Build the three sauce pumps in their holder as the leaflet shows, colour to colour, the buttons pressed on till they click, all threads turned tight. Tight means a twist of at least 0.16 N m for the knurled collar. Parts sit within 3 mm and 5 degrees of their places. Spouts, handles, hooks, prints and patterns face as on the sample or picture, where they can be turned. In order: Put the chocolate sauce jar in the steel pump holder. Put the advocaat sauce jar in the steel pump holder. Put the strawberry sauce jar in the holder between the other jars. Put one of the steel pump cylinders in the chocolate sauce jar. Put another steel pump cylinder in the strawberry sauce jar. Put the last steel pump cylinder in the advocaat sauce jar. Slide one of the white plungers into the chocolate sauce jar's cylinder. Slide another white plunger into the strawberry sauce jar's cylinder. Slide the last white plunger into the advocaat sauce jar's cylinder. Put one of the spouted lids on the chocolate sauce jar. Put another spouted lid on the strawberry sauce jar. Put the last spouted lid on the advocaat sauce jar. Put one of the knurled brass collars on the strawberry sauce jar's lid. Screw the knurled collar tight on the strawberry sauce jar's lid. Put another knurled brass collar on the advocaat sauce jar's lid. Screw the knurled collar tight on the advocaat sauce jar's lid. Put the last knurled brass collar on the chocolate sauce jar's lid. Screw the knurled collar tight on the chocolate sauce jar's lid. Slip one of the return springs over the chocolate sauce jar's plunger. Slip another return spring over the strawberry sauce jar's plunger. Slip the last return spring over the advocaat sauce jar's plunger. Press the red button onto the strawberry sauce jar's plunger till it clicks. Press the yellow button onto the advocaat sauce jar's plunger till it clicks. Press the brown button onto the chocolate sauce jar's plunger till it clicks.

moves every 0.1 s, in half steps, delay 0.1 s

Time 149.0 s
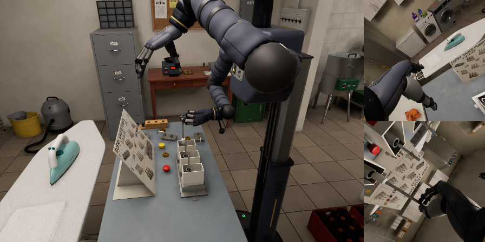C527 R499636516413506548452500412003t515536624i524555625m507554625r491540559l480538556e545618592 L483552427500600500599500512096t515512623i521394624m504394625r487393622l472396602e542533362

R500500497504502502500
R502500499
hold
hold
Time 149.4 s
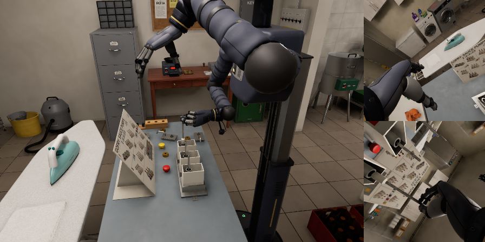C527 R499636515413504549451502413003t515536624i524555625m507554625r491540559l480538556e545619591 L483552427500600500599500512096t515512623i521394624m504394625r487393622l472396602e542533362

hold
R501500502
hold
R501502502
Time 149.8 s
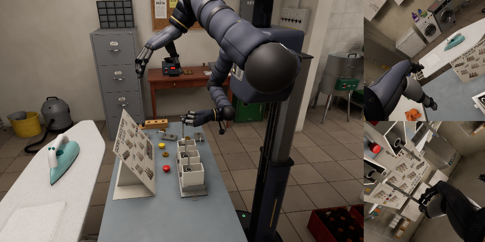C527 R499636516413504549451502413003t515536624i524555625m507554625r491540559l480538556e545619591 L483552427500600500599500512096t515512623i521394624m504394625r487393622l472396602e542533362

R500506500
R500510500
R500510500e495502497
R500510500e495502497
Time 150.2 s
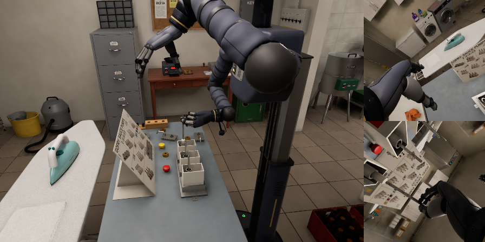C527 R499638516413504549451502413003t515536624i524555625m507554625r491540559l480538556e545619591 L483552427500600500599500512096t515512623i521394624m504394625r487393622l472396602e542533362

R500508500e497500497
R502506499
hold
hold
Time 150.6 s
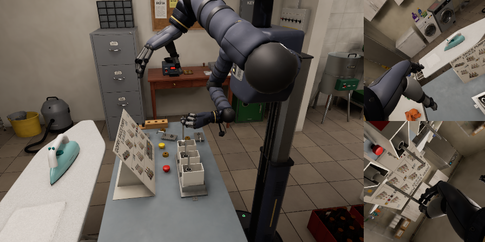C527 R499639515413504549451502413003t515536624i524555625m506554625r491540559l480538556e544619590 L483551427500600500599500512096t515512623i521394624m504394625r487393622l472396602e542533362

hold
R498512501
R498522501
R501532502
R501538502
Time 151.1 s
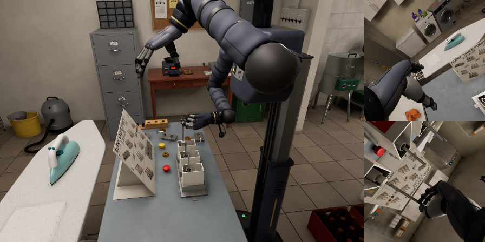C527 R499641516413504549451502413003t515536624i524555625m506554625r491540559l480538556e545619590 L483552427500600500599500512096t515512623i521394624m504394625r487393622l472396602e542533362

R500542500499500498500
R498542501
R498542501
R500542500
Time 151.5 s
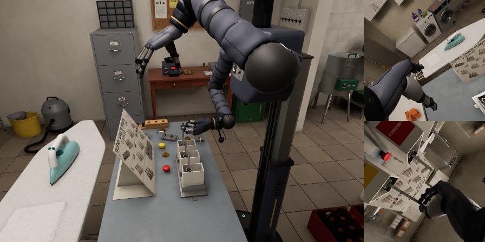C527 R499649516413504549451501413003t514536624i524555625m506554625r491540559l480538556e546621589 L483552427500600500599500512096t515512623i521394624m504394625r487393622l472396602e542533362

R500542500
R501540502499500498500e498506488
R501534502
R498528501
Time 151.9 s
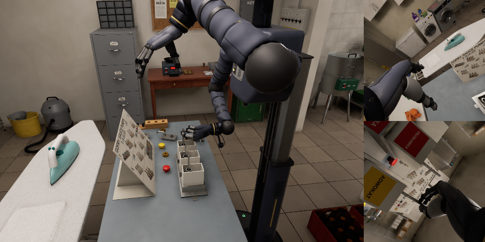C527 R499657516413505549451501413003t514536624i524555625m506554625r491540559l480538556e546622586 L483552427500600500599500512096t515512623i521394624m504394625r487393622l472396602e542533362

R498520501
R500514500
hold
hold
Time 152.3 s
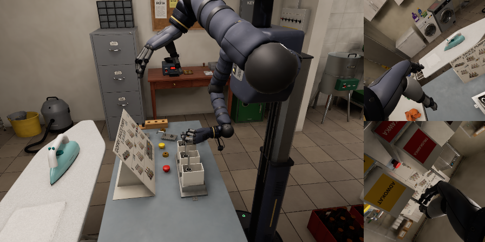C527 R499661516413505549451501413003t514536624i524554625m506554625r491540559l480538556e546623585 L483552427500600500599500512096t515512623i521394624m504394625r487393622l472396602e542533362

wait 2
Rt501507498i499497499m500497498l500499501
Rt501500500i500500501m500499500l500500501
Rt500499500i500502500m500501500l500501500
Rt500498500i500503500m500503500l500501499
Rt501497500i500504500m500504500
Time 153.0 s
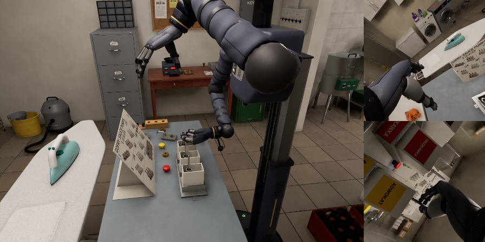C527 R499661516413505549451501413006t513535624i524555626m507555626r491540559l479538557e546623585 L483552427500600500599500512096t515512623i521394624m504394625r487393622l472396602e542533362

Rt501493500i500508500m500509500r500500502l500500501
Rt501495500r500500504
Rl500500502
Ri500502500
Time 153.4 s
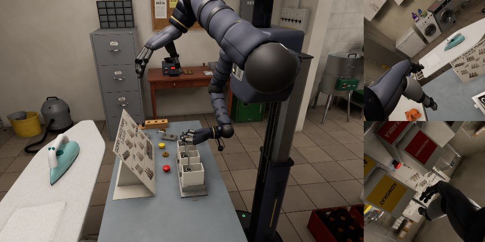C527 R499662516413505549451501413019t514529624i524563626m507563626r491540561l479538557e546623585 L483552427500600500599500512096t515512623i521394624m504394625r487393622l472396602e542533362

Rt501500500r499500502l500500502
hold
Rr500500502l500501501
Rr500500502
Rr500500502
hold
R500498500
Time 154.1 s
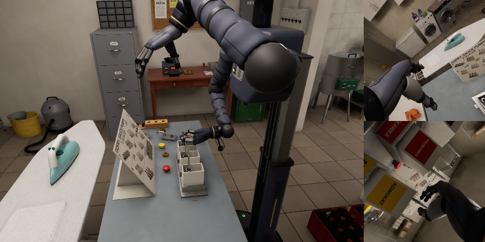C527 R499662516413505549451501413021t515529624i524565626m507565626r490540566l478539559e546623585 L483552427500600500599500512096t515512623i521394624m504394625r487393622l472396602e542533362

R500492500
R500480500
R501466502
R501462502
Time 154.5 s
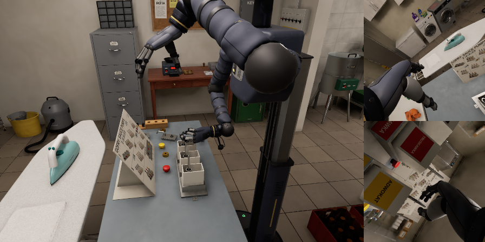C527 R499658516413505549451501413021t515529624i524565626m507565626r490540566l478539559e546622586 L483552427500600500599500512096t515512623i521394624m504394625r487393622l472396602e542533362

R500466500
R500476500
hold
R500498500
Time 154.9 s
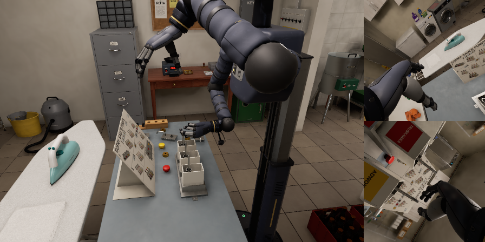C527 R499652516413506549451501413021t515529624i524565626m507565626r490540566l478539559e546621588 L483552427500600500599500512096t515512623i521394624m504394625r487393622l472396602e542533362

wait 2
Rt500499501i500502501
Rt500490502i500512502m500507501r500499505l501499501
Rt500476502i499526502m499520502r499501525l502497513
Rt500466499i498533499m498533501r497526550l499509538
Rt500470497i497528496m498532499r497560548l493541547
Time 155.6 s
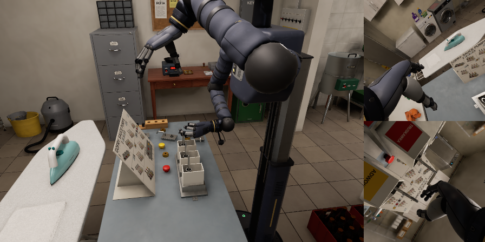C527 R499652516413505549451501413043t515518626i524578628m506573627r490538575l480537563e546621588 L483552427500600500599500512096t515512623i521394624m504394625r487393622l472396602e542533362

Rm498522497r499559528l492565527
Rt500492498m499510498r500535506l492552505
Rr500515498l499525494
Rr500509498l501508496
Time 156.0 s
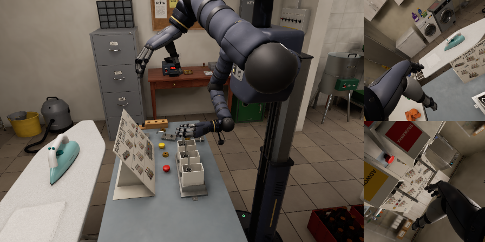C527 R499652516413505549451501413096t515489623i521605624m504606625r488598623l471595607e546621588 L483552427500600500599500512096t515512623i521394624m504394625r487393622l472396602e542533362

R498500504494500499500t500508501i500492501m500492500r500495499l502493503
R494498515487502500500t500511501i500488501m500488500r500489500l501495503
R488496530473504501500t500513501i500489500m500489500r500489500l500495503e492484525
R482494545456504502500t500505500i500494499m500495500r500496500l500497501
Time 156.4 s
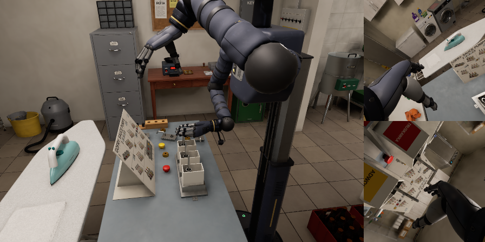C527 R498652517413508549450497413088t515495624i521597627m504599625r488597622l472596606e546620589 L483552427500600500599500512096t515512623i521394624m504394625r487393622l472396602e542533362

R477494552443508502500t500504500i500499499m500495500r500497500l500497501
R476496556440512502500t500504500m500499500
R477500554437516502500t500509501i500497501m500498500r500499500
R479502550437518502500t500501500i500499500m500499500
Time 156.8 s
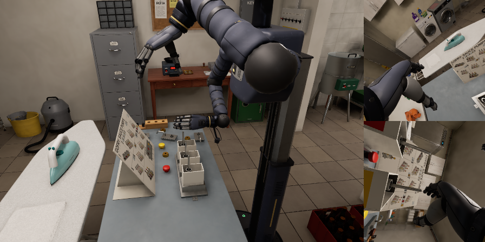C527 R494652528416525548446464424075t515503624i521591625m504592625r488592622l472593608e546615597 L483552427500600500599500512096t515512623i521394624m504394625r487393622l472396602e542533362

R481506546440522502500t500498500e503488513
R480510545442524501500m500499500e502492509
R480512545443528500500e508498507
R481514543443530497500e511502504
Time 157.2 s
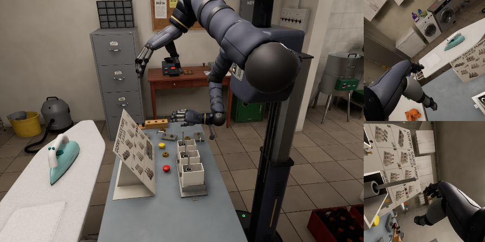C527 R490654538423546544437435457072t515504625i521590625m504591625r488591622l472593608e547612601 L483551427500600500599500512096t515512623i521394624m504394625r487393622l472396602e542533362

R481514541443532497500e510502500
R483516539446536497500e510504497
R485520538449538497500e511506494
R483520537451540496500
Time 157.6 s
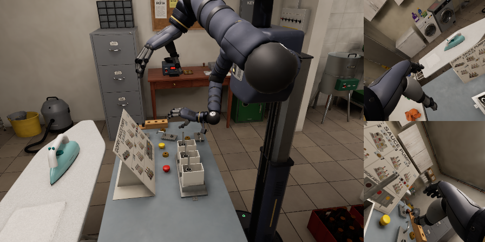C527 R486658547434565538431428503073t515503625i521590625m504591625r488591622l472593608e549612601 L483551427500600500599500512096t515512623i521394624m504394625r487393622l472396602e542533362

R482520538452542492500
R482524538454544491500
R482526538457546491500
R483526537461548490500
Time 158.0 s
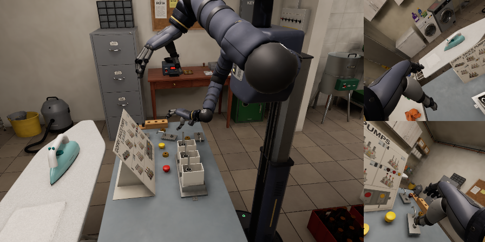C527 R482663555448580530436441549073t515503625i521590625m504591625r488591622l472593608e551614600 L483552427500600500599500512096t515512623i521394624m504394625r487393622l472396602e542533362

R482526535463550489500e496514483
R482530535464550488500e492514481
R482532535467552485500e492516478
R482534535469552484500
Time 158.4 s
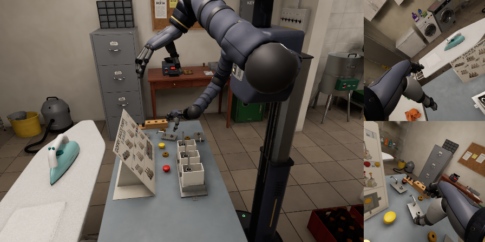C527 R479670563465591521458465583073t515503625i521590625m504591625r488591622l472593608e551617596 L483552427500600500599500512096t515512623i521394624m504394625r487393622l472396602e542533362

R482536538472554481500
R483538539474554480500
R482540538477554480500
R482542538481554479500
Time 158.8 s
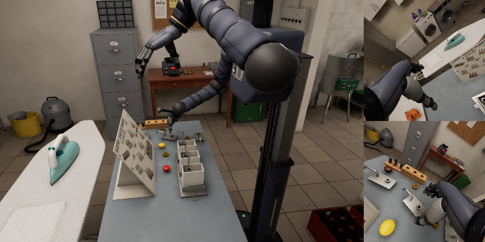C527 R476678571484598510493489599073t515503625i521590625m504591625r488591622l472593608e549621589 L483552427500600500599500512096t515512623i521394624m504394625r487393622l472396602e542533362

R484538531487544480500
R488528523492530486500e464500478
R494514515497518493500
R498504507
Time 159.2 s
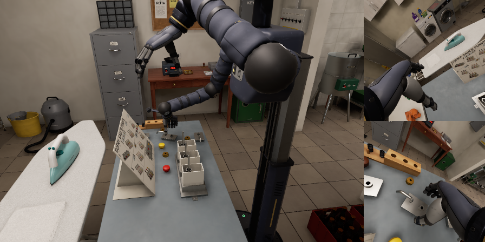C527 R473687577499600501525499597073t515503625i521590625m504591625r488591622l472593608e541623581 L483552427500600500599500512096t515512623i521394624m504394625r487393622l472396602e542533362

R501500502500500500500
hold
hold
R498512501
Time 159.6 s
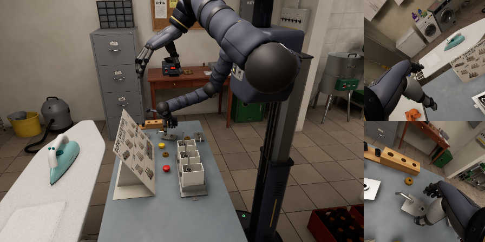C527 R473687578500600501528499596073t515503625i521590625m504591625r488591622l472593608e540623581 L483552427500600500599500512096t515512623i521394624m504394625r487393622l472396602e542533362

R498526501498498501500
R500536500
R500540500
R500536500
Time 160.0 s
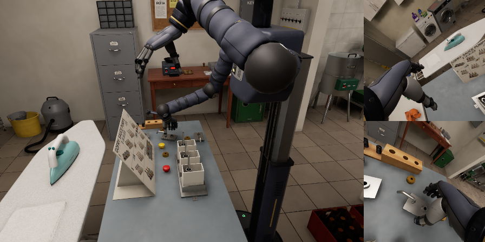C527 R473692578500600500527500596073t515503625i521590625m504591625r488591622l472593608e540623580 L483552427500600500599500512096t515512623i521394624m504394625r487393622l472396602e542533362

R500528500
R500520500
R500512500
hold
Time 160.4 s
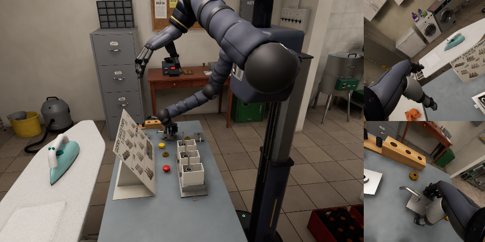C527 R473699578500600500527500596073t515503625i521590625m504591625r488591622l472593608e539624577 L483552427500600500599500512096t515512623i521394624m504394625r487393622l472396602e542533362

hold
R500500500
hold
Rt500503500i500496500m500496500r500496500l500492502
Rt500511500i500488500m500488500r500489500l500484501
Ri500488500m500488500r500489500l500486501
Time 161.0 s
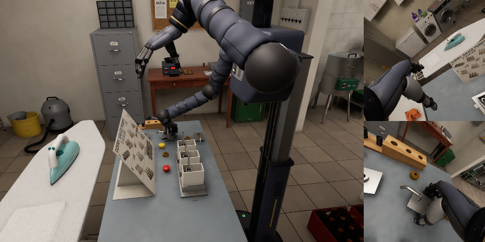C527 R473699578500600500527500596071t515504625i521590625m504590625r488591622l472591608e538624577 L483552427500600500599500512096t515512623i521394624m504394625r487393622l472396602e542533362

Rt500510500i500489500m500488500r500488500l500496500
Rt500499500i501500500m500500499r500494500l500499500
Rt500510499i500496499m500499499r500499500
Rt501523497i500491499m500497499r500498499l500499500
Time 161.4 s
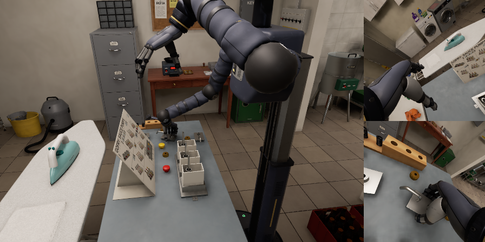C527 R473699578500600500527500596055t515509625i521579626m504579626r487578622l472579609e538624577 L483552427500600500599500512096t515512623i521394624m504394625r487393622l472396602e542533362

Rt501531494i499487498m500493499r500497499
Rt501528494i500486498
R501494502t501530494i500482497m500489498l500497500
R500486500
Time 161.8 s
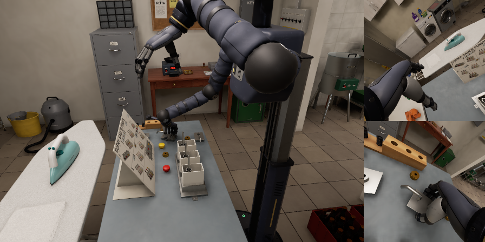C527 R473699578500600500527500596053t516513624i521580625m504580625r487580622l472578609e538624577 L483552427500600500599500512096t515512623i521394624m504394625r487393622l472396602e542533362

R499468493500490500500
R501452482500476500500
R502438458500458500500e515490534
R500432433500446500500e512488534
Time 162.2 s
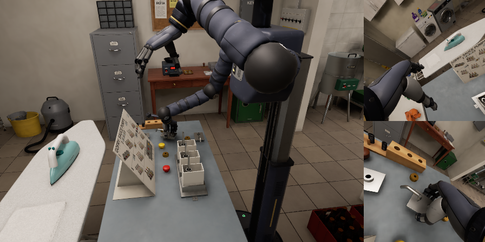C527 R473693576500600500518500598052t516513625i521580625m504580625r487580622l472575609e541624580 L483552427500600500599500512096t515512623i521394624m504394625r487393622l472396602e542533362

R503436421499438498500e506488526
R503444418499436498500e500488523
R500448420500436500500e494488521
R500450423500436500500e489486519
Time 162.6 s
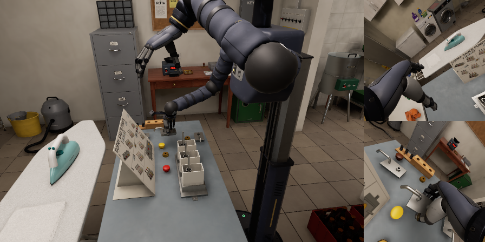C527 R473680560500600500474500597052t516513625i521580625m504580625r487580622l472575609e542621586 L483551427500600500599500512096t515512623i521394624m504394625r487393622l472396602e542533362

R501452425500436500500t499530493e487484518
R501454428500436500500e484482518
R500454430499436498500e481482518
R502454432497436500500e479480519
